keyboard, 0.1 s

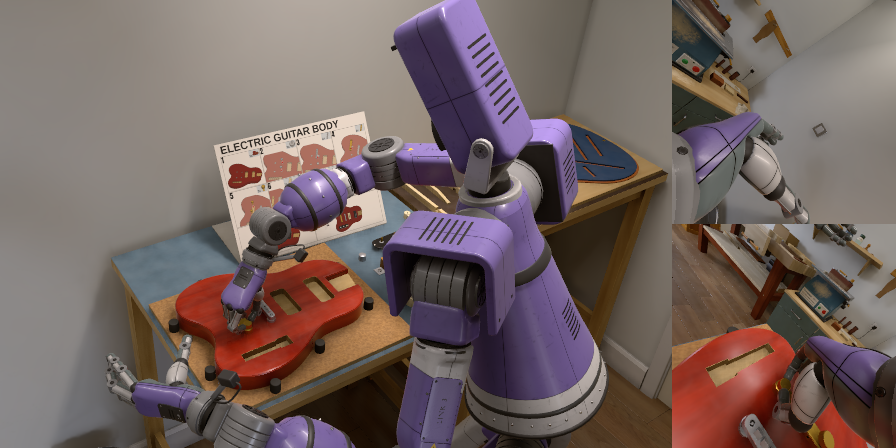R -134 1116 1182, 0 100 2, -55 1 -84, 5, tips 18 33 106, 18 61 108, 6 44 69, -10 41 61. L -248 872 859, -32 0 95, 94 -12 31, 96, tips 15 12 123, 21 -106 124, 4 -106 125, -13 -107 122. Base. Camera 1181, 3 58 81, 100 -5 0

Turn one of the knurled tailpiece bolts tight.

R> e7 x5 middle 0 0 -1
